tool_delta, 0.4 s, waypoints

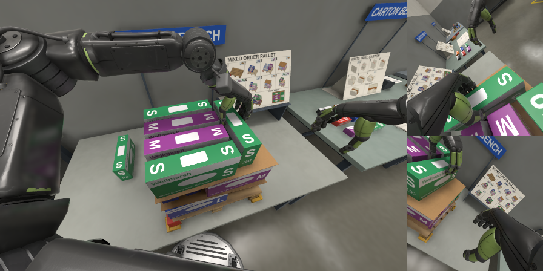R 345 277 249, 0 100 0, -32 0 95, 68, tips 15 5 125, 21 88 126, 4 88 125, -13 89 122, -28 91 109. L 94 279 327, 1 100 -1, -96 0 -28, 47, tips 15 -16 124, 21 -77 126, 4 -77 126, -12 -77 122, -28 -75 109. Base. Camera 655, 0 73 68, 100 0 0

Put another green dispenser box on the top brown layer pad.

R499500500500500500501t500500500i500500500m500499500r500500500l501500500 L500500500500500500511t500507500i500493500m500493500r500494500l500493500 B500500500
